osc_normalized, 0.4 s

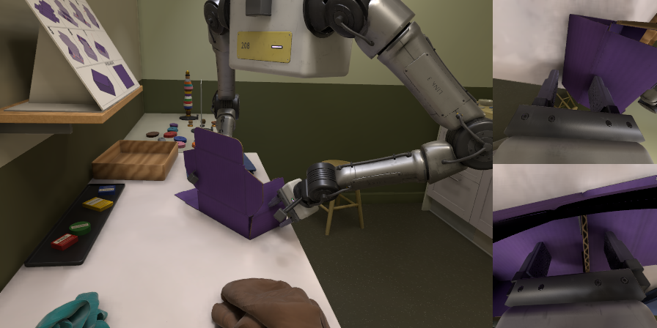R 119 -137 16, 6 0 -100, 9 -100 0, 90. L 86 109 74, 6 -68 -73, 7 -72 69, 52. Base. Camera 703 710 507, -60 -73 -33, -78 62 4

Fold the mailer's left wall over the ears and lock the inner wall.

[0.000, 0.000, 0.000, 0.000, 0.000, 0.000, -0.92, 0.018, -0.228, -0.013, 0.389, 0.037, -0.003, -0.11, 0.000, 0.000, 0.000]
